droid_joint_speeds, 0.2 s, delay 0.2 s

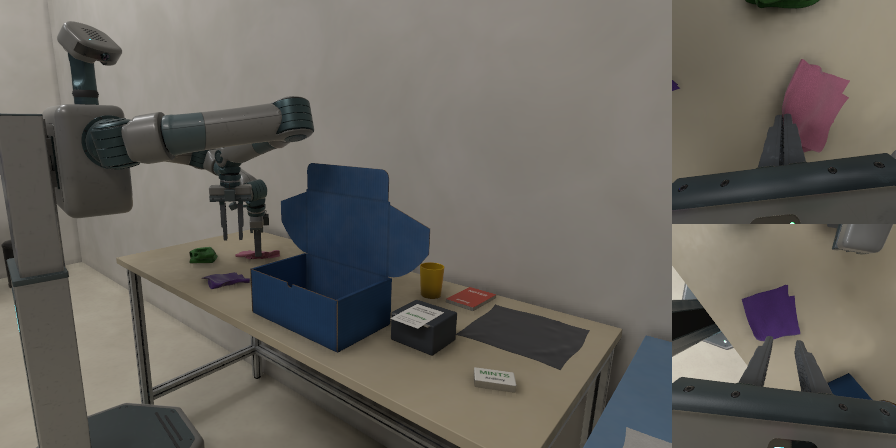R joints 102 35 -114 137 83 -71 42, 410 -141 162, 0 0 -100, 86 -50 0, 37. L joints 81 11 -107 92 72 -83 55, 592 31 31, 12 20 -97, 49 84 23, 2. Torso joints 757. Base. Camera -204 -1446 528, 61 76 -23, 78 -62 0

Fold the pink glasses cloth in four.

[0.00, 0.00, 0.00, 0.00, 0.00, 0.00, 0.00, 0.71, 0.00, 0.00, 0.00, 0.00, 0.00, 0.00, 0.00, 1.00, 0.000, 0.000, 0.000, 0.00]
